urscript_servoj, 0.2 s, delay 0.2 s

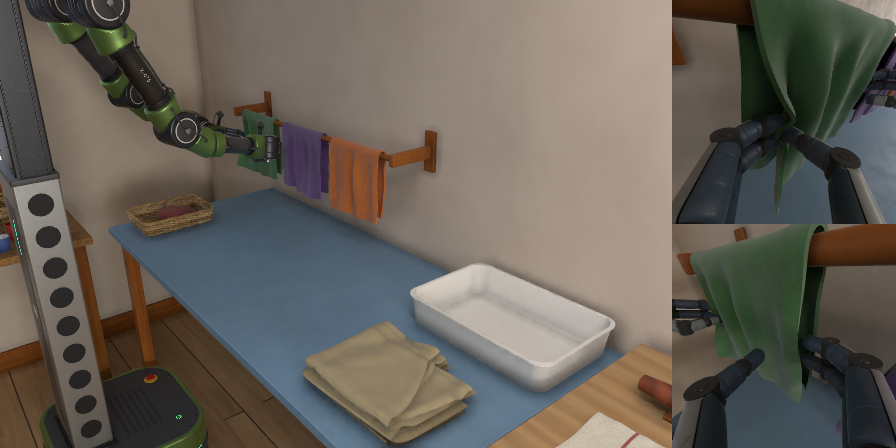R joints -10 21 54 83 -71 -2, 683 64 264, 72 65 -26, 67 -74 0, 41, tips 0 -30 146, 12 29 147, -12 28 147. L joints 25 31 38 74 -98 -15, 689 254 254, 76 -59 -26, -61 -79 0, 0, tips 0 5 141, 12 -6 144, -12 -6 144. Torso joints 837. Base. Camera -348 -1774 811, 54 75 -38, 81 -59 -3
servoj([-0.1755, 0.3739, 0.9479, 1.4404, -1.2388, -0.0313]) # right
rq_move(172) # right
set_thumb([0.000, -0.030, 0.146]) # right
set_index([0.012, 0.029, 0.147]) # right
set_middle([-0.012, 0.028, 0.147]) # right
servoj([0.4301, 0.5325, 0.6609, 1.2938, -1.7081, -0.2548]) # left
rq_move(255) # left
set_thumb([0.000, 0.005, 0.141]) # left
set_index([0.012, -0.006, 0.144]) # left
set_middle([-0.012, -0.006, 0.144]) # left
set_torso([0.837])
set_base([0.000, 0.000, 0.0000])

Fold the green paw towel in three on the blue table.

servoj([-0.1615, 0.3671, 0.9579, 1.4369, -1.2526, -0.0305]) # right
rq_move(165) # right
set_thumb([0.000, -0.032, 0.145]) # right
set_index([0.012, 0.030, 0.147]) # right
set_middle([-0.012, 0.030, 0.147]) # right
servoj([0.4300, 0.5330, 0.6600, 1.2936, -1.7078, -0.2551]) # left
set_thumb([0.000, -0.013, 0.131]) # left
set_index([0.012, 0.009, 0.137]) # left
set_middle([-0.012, 0.010, 0.136]) # left
